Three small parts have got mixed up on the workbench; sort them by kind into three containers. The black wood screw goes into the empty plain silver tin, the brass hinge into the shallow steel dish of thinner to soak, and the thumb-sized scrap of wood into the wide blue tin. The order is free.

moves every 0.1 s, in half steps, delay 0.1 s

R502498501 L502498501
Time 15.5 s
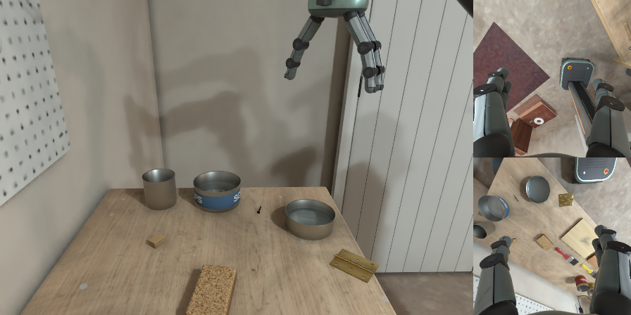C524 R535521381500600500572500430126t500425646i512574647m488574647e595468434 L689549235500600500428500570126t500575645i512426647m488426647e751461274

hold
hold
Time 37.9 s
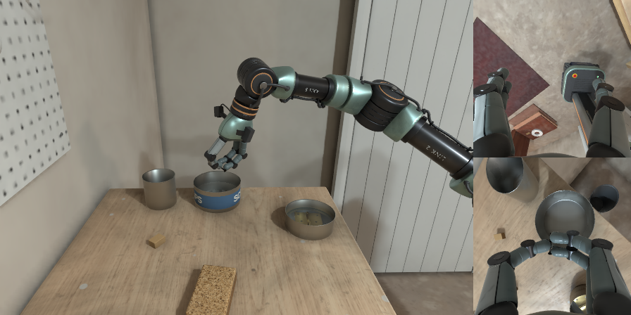C524 R486583429462592510563518575000t500489629i512505630m488506630e584548441 L689613234500600500428500570126t500575645i512426647m488426647e751525274

R409498516531450529500
R409500516532454530500
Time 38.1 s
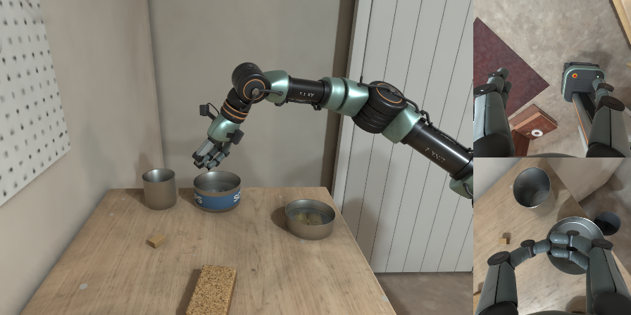C524 R476583431451586511545515588000t500489629i512505630m488506630e582549438 L689613235500600500428500570126t500575645i512426647m488426647e751525274

R407502515537456530500
R409502516537462530500
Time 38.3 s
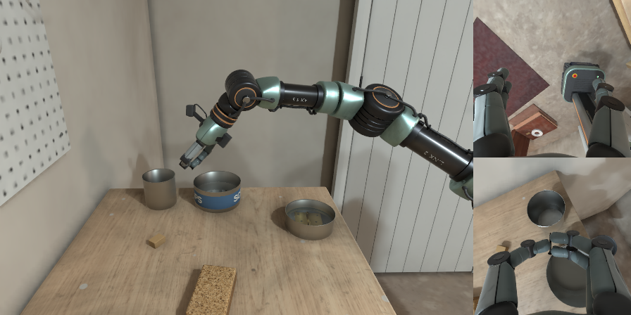C524 R465583432440579512528507596000t500489629i512505630m488506630e579550435 L689613235500600500428500570126t500575645i512426647m488426647e751525274

R418504515528474526500
R433508511517486521500
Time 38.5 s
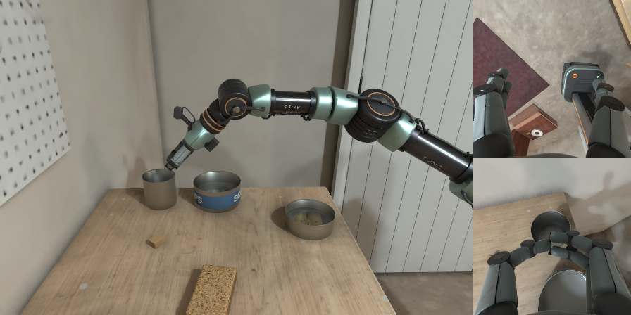C524 R455583434430570514515496599000t500489629i512505630m488506630e576552431 L689613235500600500428500570126t500575645i512426647m488426647e751525274

R464512507507494514500
R489516504
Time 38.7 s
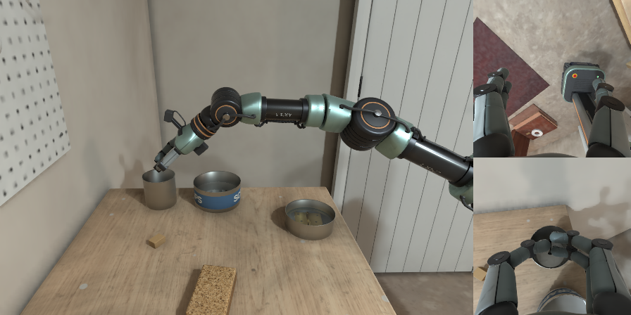C524 R448585434426565514511491599000t500489629i512505630m488506630e572555425 L688613234500600500428500570126t500575645i512426647m488426647e751525274

R503510503
R504502502
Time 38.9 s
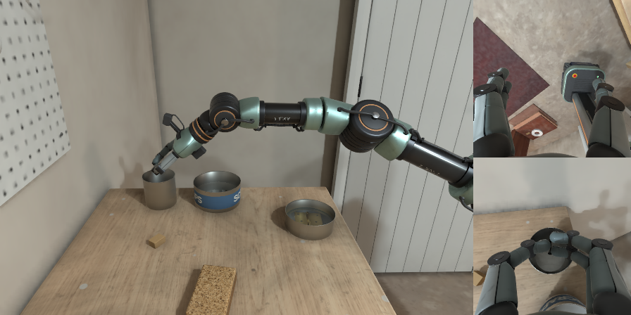C524 R448587435425564514511492599000t500489629i512505630m488506630e571556425 L689613235500600500428500570126t500575645i512426647m488426647e751525274

hold
hold
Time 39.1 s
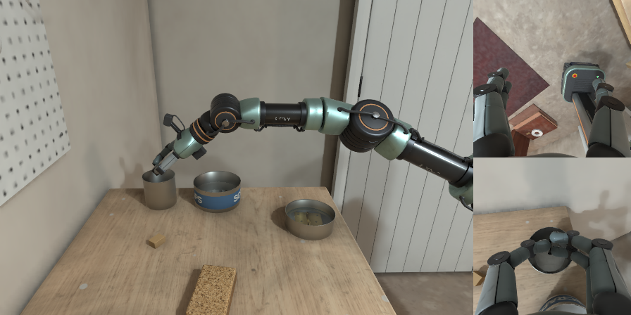C524 R448587435424564514511492599000t500489629i512505630m488506630e571557426 L689613235500600500428500570126t500575645i512426647m488426647e751525274

R504504500499500497500
R507510499499500493500
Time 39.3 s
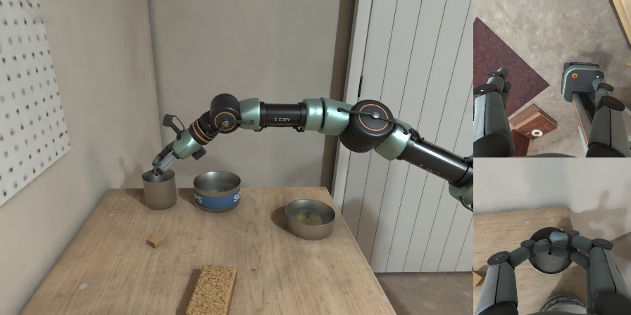C524 R448587435425564513511492599000t500489629i512505630m488506630e571557426 L689613235500600500428500570126t500575645i512426647m488426647e751525274

R506512501t500504498i500499500m500499500
R504510500499500497500
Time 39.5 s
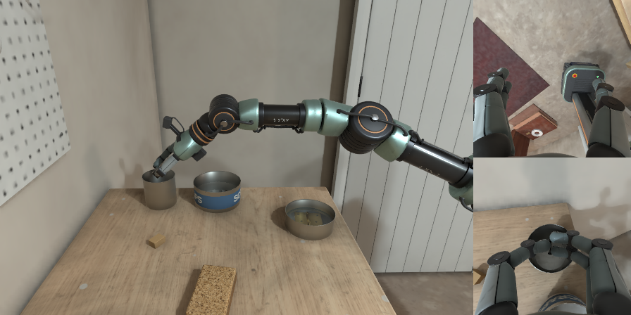C524 R448589435426566513511492599000t500489629i512505630m488506630e571557425 L689613235500600500428500570126t500575645i512426647m488426647e751525274

hold
hold
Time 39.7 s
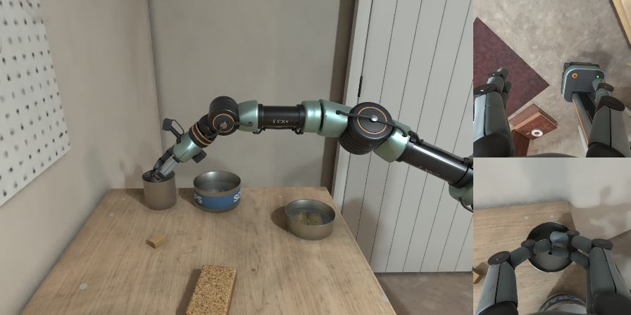C524 R448590435427567513511493599000t500490629i512506631m488506630e570558425 L689613235500600500428500570126t500575645i512426647m488426647e751525274

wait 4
R504496500
hold
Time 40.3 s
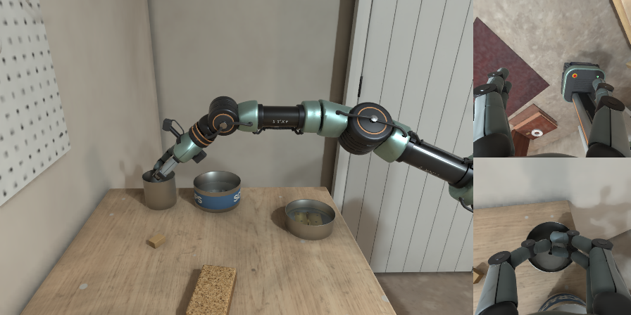C524 R448590435427567513511493599000t500490629i512506631m488506631e570558425 L689613235500600500428500570126t500575645i512426647m488426647e751525274

hold
hold
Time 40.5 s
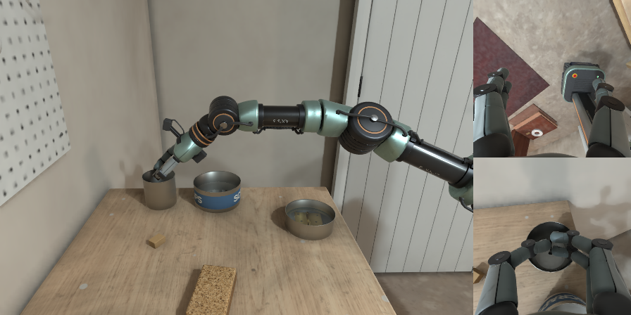C524 R448590435427567513511492599000t500490629i512506631m488506631e570558425 L689613235500600500428500570126t500575645i512426647m488426647e751525274

R503496499t500502499
R503494499t500499500i500499500m500499500
Rt500498500i500502500m500502500
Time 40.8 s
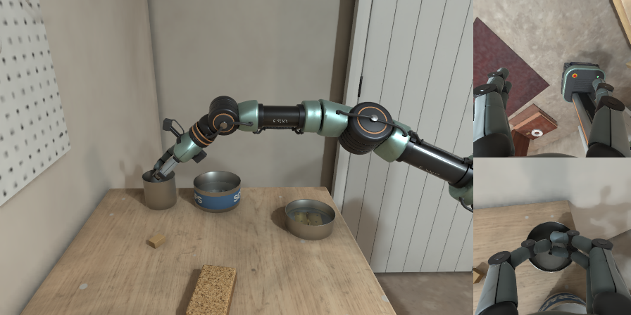C524 R448590434427567513511493599000t500490629i512506631m488506631e570558425 L689613235500600500428500570126t500575645i512426647m488426647e751525274

R504494500t500497500i500503500m500503500
Rt500496500i500505500m500505500
